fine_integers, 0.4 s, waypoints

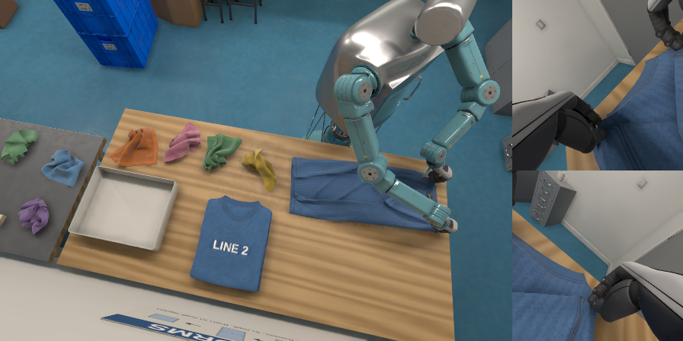R 620 -120 797, 1 1 -100, 80 59 1, 0, tips 14 47 121, 21 52 124, 5 55 124. L 471 41 797, 0 0 -100, -80 -59 0, 0, tips 16 -45 121, 20 -59 125, 3 -57 124. Base. Camera 318 -838 1982, -29 22 -93, 62 79 -1
61986,-12024,79726,14131,27999,184,0,1416,4741,12084,2106,5176,12374,469,5454,12371,47065,4067,79737,-28011,14139,-30,0,1563,-4512,12105,2028,-5932,12451,348,-5717,12407,0,0,0

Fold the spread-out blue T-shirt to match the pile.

61280,-12846,83144,14348,27697,734,0,1998,7608,10358,1906,2877,11174,468,4250,11770,46350,3324,83281,-27672,14449,-196,0,2000,-7518,10295,1978,-3528,11327,450,-4626,11885,10,-3,0
